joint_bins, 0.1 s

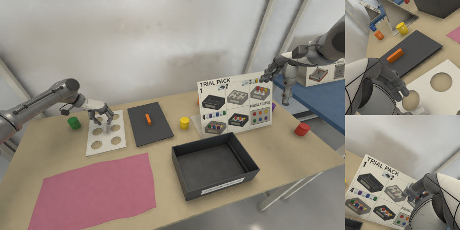R joints 50 82 -21 115 -104 86 -138, 548 -329 378, 0 0 -100, 100 0 0, 104, tips 9 -10 133, 25 112 135, 7 113 135, -11 113 131. L joints 52 53 -50 70 104 -63 -59, 711 336 73, 0 -1 -100, -31 95 -1, 27, tips 15 -29 134, 25 -73 136, 7 -73 135, -10 -44 71. Torso joints 806. Base. Head -1 44. Camera 139 -2 669, 72 -2 -69, -2 -100 0

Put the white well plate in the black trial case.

128 128 128 128 128 128 128 255 128 128 128 128 128 128 128 128 128 128 128 128 129 126 129 123 128 126 123 70 128 128 128 128 128 128 128 128 128 128 128 128 128 128 128 128 128 128
